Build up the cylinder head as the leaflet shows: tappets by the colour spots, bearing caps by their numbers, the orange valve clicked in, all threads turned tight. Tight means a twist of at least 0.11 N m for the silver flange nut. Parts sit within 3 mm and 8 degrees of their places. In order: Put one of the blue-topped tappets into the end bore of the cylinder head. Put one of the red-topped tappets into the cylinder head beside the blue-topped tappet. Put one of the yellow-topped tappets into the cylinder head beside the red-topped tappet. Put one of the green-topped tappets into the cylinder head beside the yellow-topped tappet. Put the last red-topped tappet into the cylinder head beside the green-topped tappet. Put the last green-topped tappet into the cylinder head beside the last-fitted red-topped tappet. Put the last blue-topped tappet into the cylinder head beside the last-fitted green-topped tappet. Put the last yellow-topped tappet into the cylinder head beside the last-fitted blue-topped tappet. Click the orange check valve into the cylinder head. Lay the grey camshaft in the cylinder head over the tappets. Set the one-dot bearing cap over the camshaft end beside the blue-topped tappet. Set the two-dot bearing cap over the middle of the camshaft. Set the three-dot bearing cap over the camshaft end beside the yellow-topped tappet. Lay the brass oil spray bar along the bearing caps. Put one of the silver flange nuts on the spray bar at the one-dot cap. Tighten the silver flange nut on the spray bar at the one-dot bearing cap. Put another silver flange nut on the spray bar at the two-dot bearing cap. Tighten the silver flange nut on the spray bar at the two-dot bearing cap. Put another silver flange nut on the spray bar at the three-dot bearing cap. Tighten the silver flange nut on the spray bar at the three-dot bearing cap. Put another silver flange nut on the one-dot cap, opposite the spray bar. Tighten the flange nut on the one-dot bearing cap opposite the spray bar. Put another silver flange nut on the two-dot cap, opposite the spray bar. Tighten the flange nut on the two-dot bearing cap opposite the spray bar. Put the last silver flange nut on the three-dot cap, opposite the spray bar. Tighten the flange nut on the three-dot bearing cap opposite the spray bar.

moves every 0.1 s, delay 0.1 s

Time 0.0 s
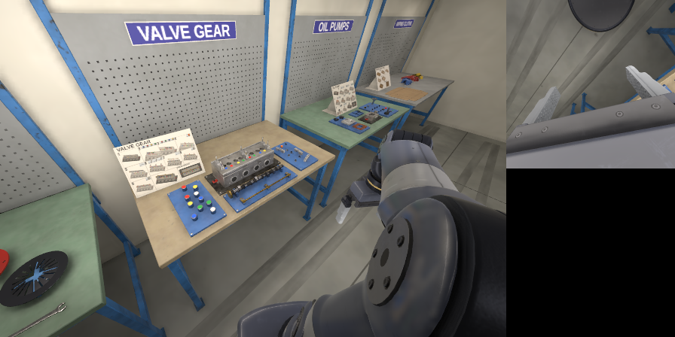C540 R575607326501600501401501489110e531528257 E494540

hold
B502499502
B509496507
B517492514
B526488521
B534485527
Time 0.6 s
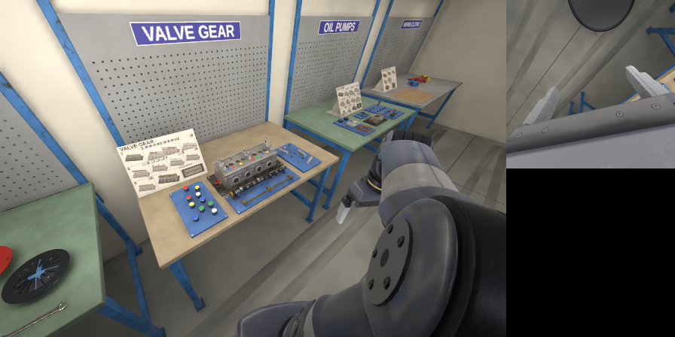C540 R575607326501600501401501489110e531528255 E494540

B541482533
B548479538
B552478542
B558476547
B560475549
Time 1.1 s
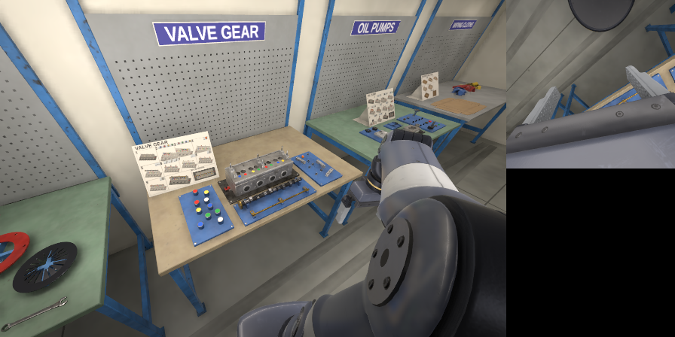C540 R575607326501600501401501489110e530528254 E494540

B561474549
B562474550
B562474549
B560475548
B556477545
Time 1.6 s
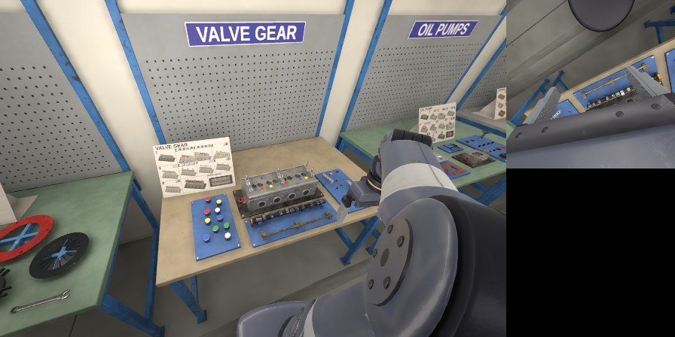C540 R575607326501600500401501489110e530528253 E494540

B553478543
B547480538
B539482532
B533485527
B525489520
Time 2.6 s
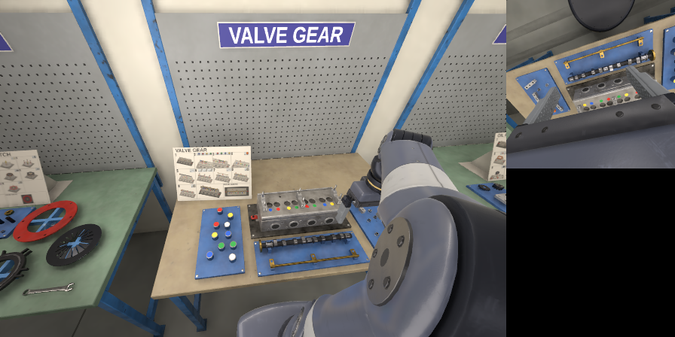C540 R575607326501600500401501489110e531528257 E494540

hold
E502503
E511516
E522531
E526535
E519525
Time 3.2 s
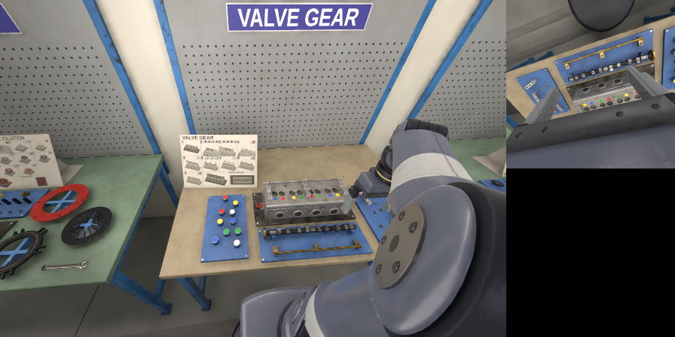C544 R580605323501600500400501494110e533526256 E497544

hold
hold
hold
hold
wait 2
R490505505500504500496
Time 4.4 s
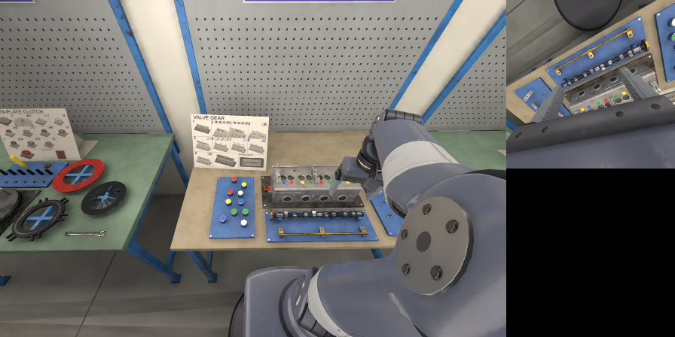C548 R568612327501600500402501520093e535525254 E500548

R456523521500516501500
R455523521501517501493
R455523521501517501500
R455523522500516501493
R455522522500516501500
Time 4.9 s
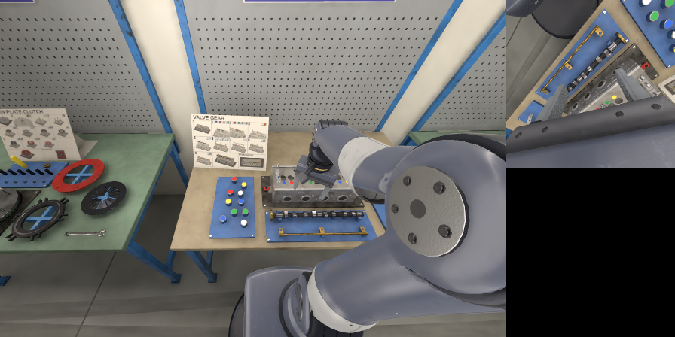C548 R543625339501600500413501549076e539525264 E500548

R454523522501517500494
R455523522501517500500
R456522522501517501493
R456523522500517501500
R455523522500517501493
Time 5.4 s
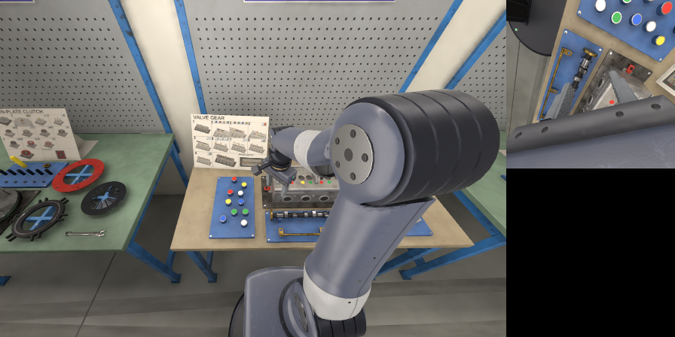C548 R518637350501600500433501574060e534527283 E500548

R455523522501516501500
R455523522501516501494
R456522522501516501500
R459521521500516501497
R468516516500512500500
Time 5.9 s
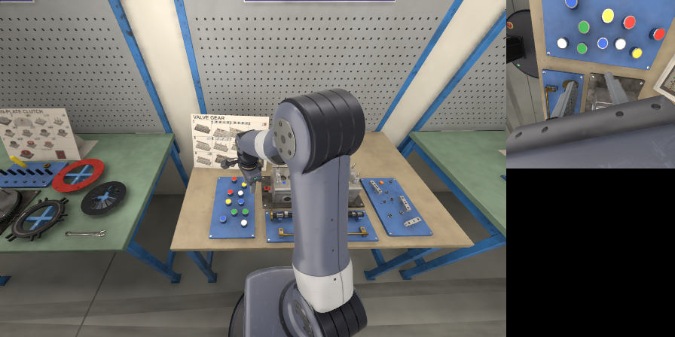C548 R493650362500600500458500591044e521536301 E500548

R478511511501509500500
R489505505
hold
R501500500500500501500
hold
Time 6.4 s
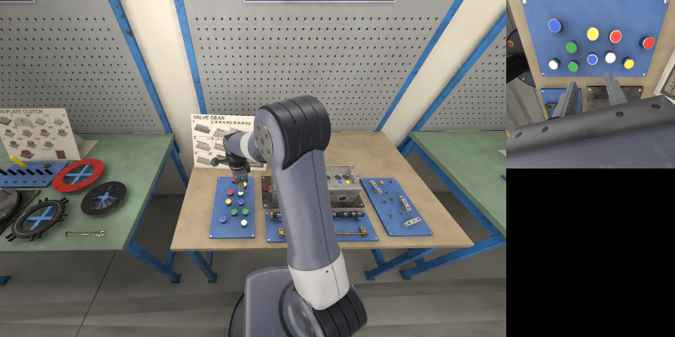C548 R485654366500600500469500595044e514542308 E500548

R501500500500501500500
R501502499500504500500
R501506499500508500500
R501510500500513500500
R500513501500517500500
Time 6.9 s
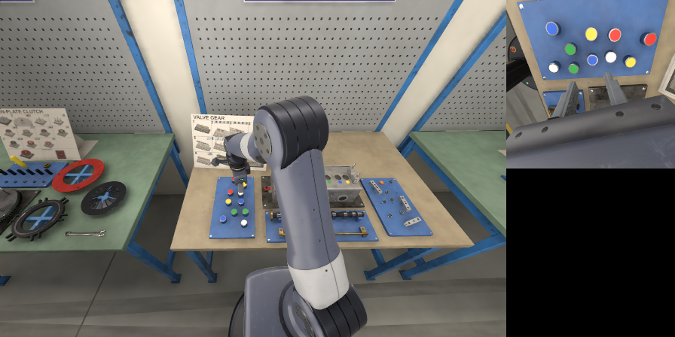C548 R485657366500600500478500597044e514542309 E500548

R500514500501518500500
R501515500501519500500
R501515500500519500500
R501515500500519500500
R501514500500519500500
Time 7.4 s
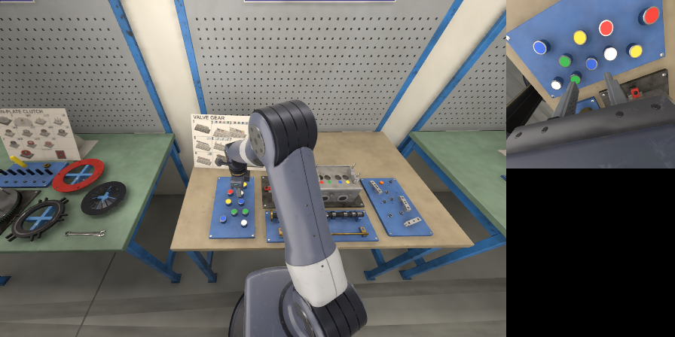C548 R484665367500600500513500599044e512546313 E500548

R501515500500518500500
R500515500501518500500
R500514500501518500500
R501514500500518500500
R501513500500517500500
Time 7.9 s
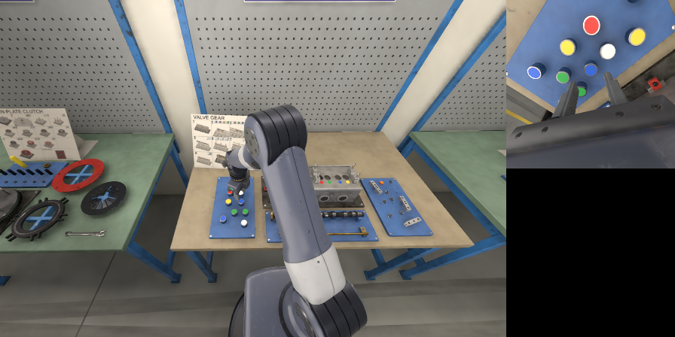C548 R484674367500600500547500588044e510551317 E500548

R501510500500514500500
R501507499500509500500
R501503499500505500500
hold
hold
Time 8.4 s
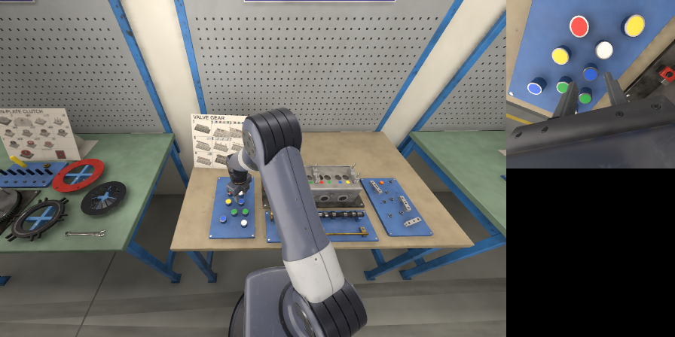C548 R484678367500600500563500578044e509554320 E500548

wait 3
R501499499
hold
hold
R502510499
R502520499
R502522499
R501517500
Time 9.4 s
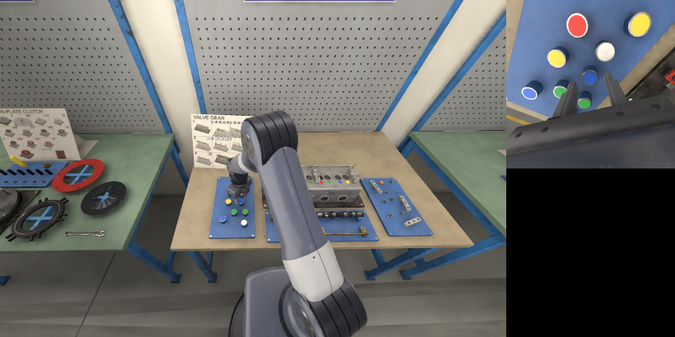C548 R485684367500600500563500578044e508556322 E500548

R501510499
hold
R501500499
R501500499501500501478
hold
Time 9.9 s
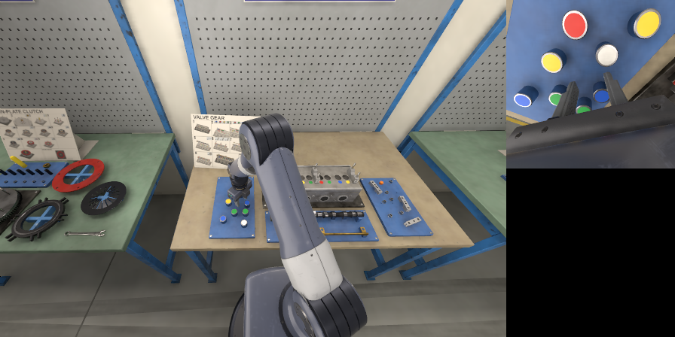C548 R485688367500600500563500578044e506559324 E500548

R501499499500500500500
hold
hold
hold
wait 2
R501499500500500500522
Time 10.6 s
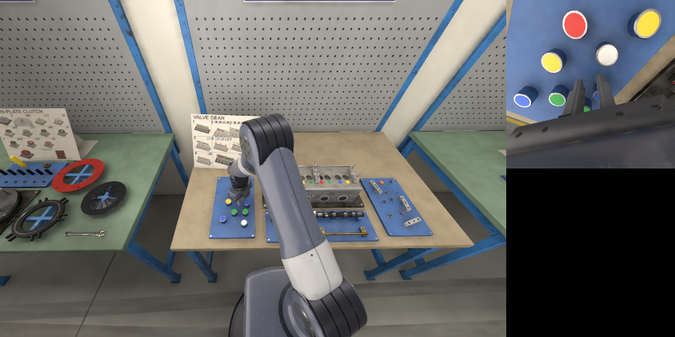C548 R485688367500600500563500578022e507559324 E500548

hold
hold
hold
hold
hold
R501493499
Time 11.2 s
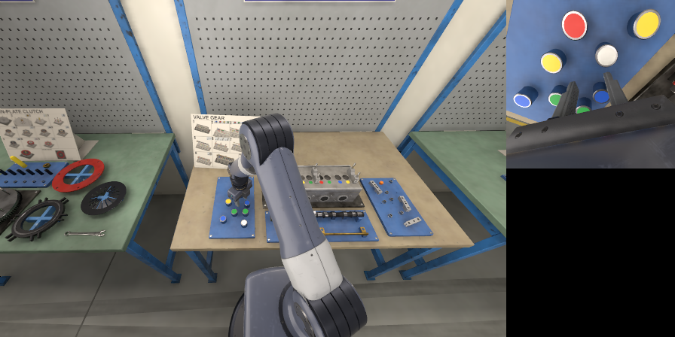C548 R485688367500600500563500578044e507559324 E500548

R501483499
R501478499
R501477499
R501483499
R500492499
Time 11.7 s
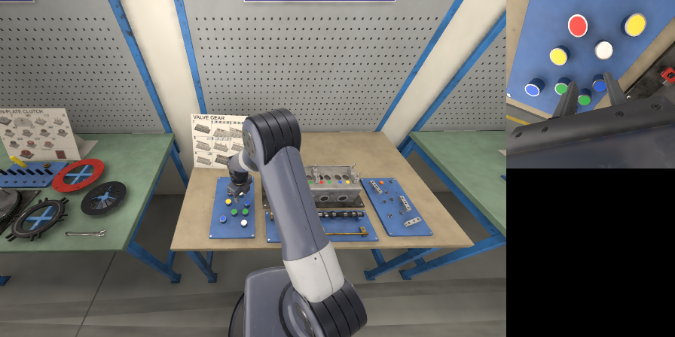C548 R485679367500600500563500578044e508554321 E500548

hold
hold
hold
R502500499500496500500
R503500499500491500500
R504501499500487500500
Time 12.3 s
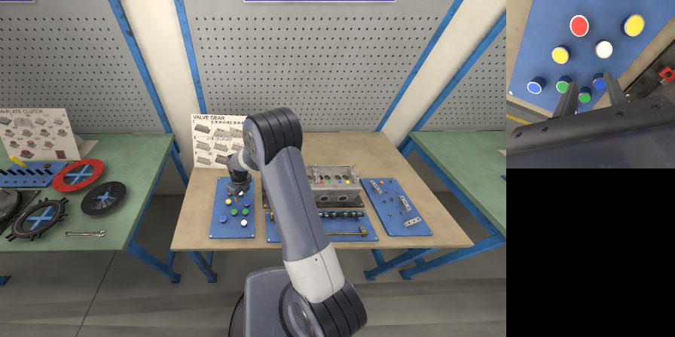C548 R485678367500600500561500579044e509553320 E500548

R504501499500484501500
R504501498500482501500
R504500498500481500500
R504501499500481500500
R504501499500482500500
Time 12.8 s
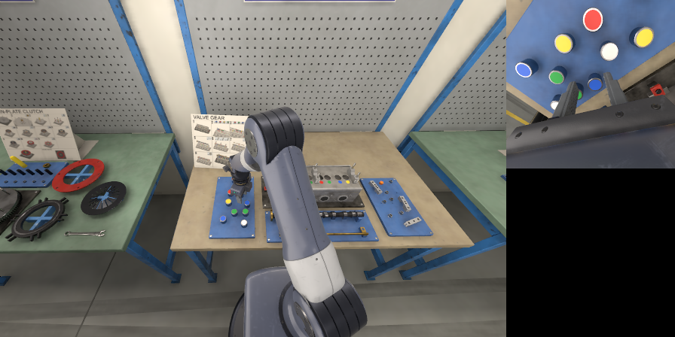C548 R486679367500600500534500594044e510553320 E500548

R504501498500482500500
R504501498500482500500
R504501498500482501500
R504501498500481501500
R504501498500482500500
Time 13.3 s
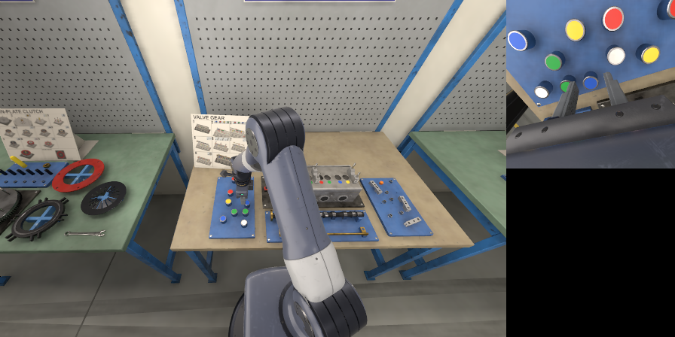C548 R488680366500600500499500600044e510554321 E500548

R504501499500482500500
R504501499500482500500
R504501498500482500500
R504501498500482501500
R504501498500482501500
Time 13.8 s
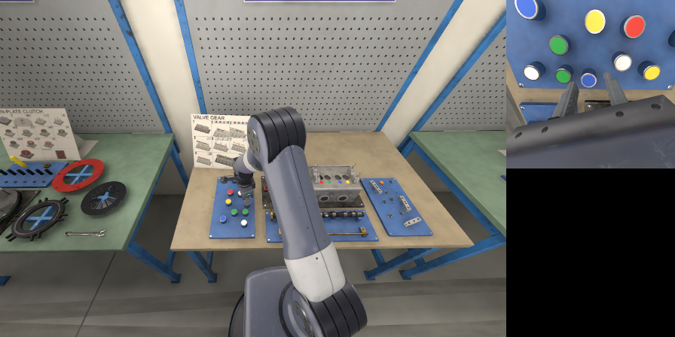C548 R490681366500600500465500593044e511554321 E500548

R504501499500482500500
R504502499500483500500
R503504498500487500500
R503507498501491500500
R502512499
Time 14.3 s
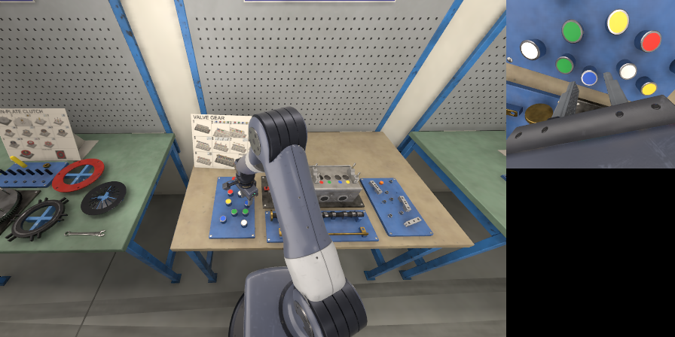C548 R491682365500600499437500578044e511554322 E500548

R501514499500499500500
R500510500
R500503499
R501500499
hold
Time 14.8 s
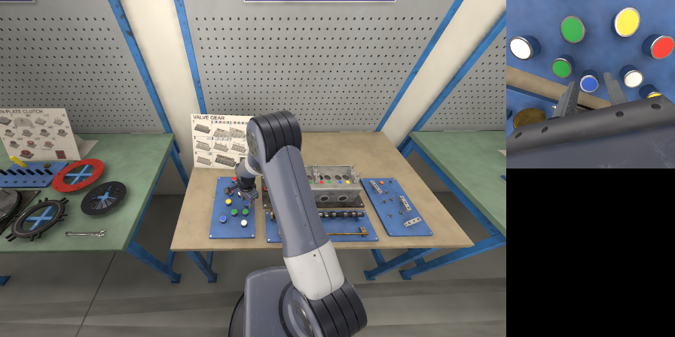C548 R491688365500600500434500575044e510558324 E500548

R501499499500500500478
hold
hold
hold
hold
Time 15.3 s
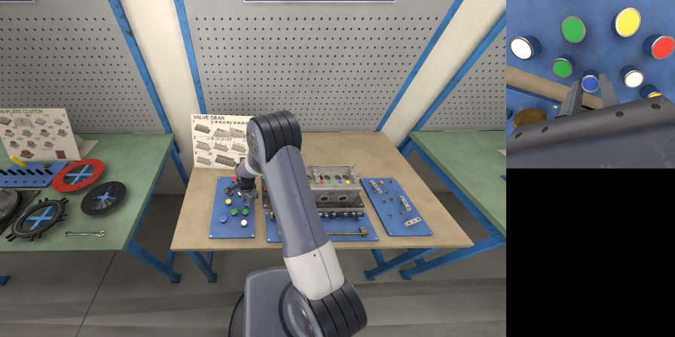C548 R492688365500600500434500575029e510557324 E500548

hold
hold
R501500499500500501504
hold
R501500499500500500500
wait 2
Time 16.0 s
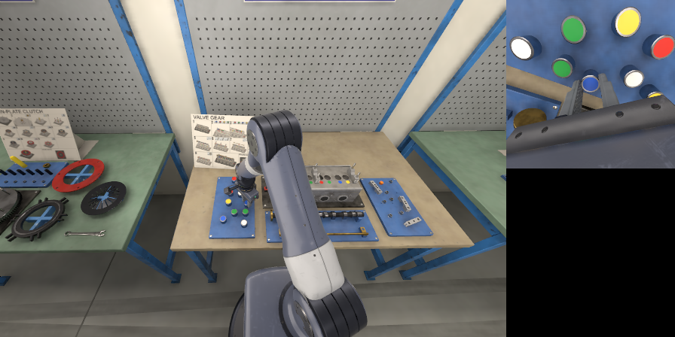C548 R492688365500600500434500575028e510557324 E500548

hold
R501488500
R503476501500501500500
R509465504500504500500
R516458507500507500500
R524457511500511500500
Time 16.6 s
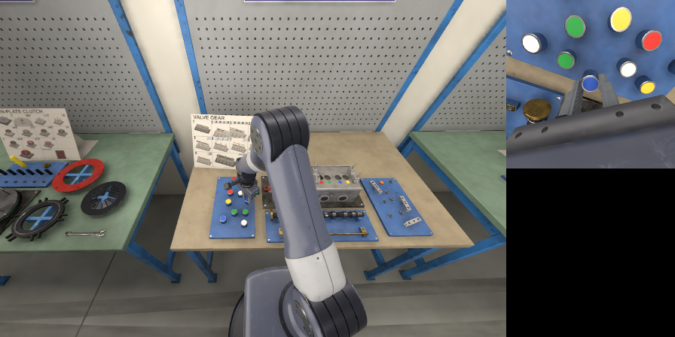C548 R493679366500600500436500577028e513552320 E500548

R529459514500513500500
R531461515500514500500
R531461515500514500500
R532461516500514500500
R532463516500514499500
